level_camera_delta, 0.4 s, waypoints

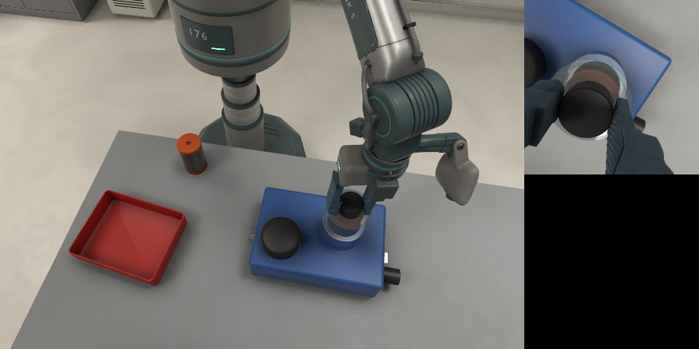R 160 592 298, 0 100 -1, 100 0 2, 43. Base. Camera 790, -2 85 52, 100 3 0

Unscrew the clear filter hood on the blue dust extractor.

R489501518500388501490 B500500500
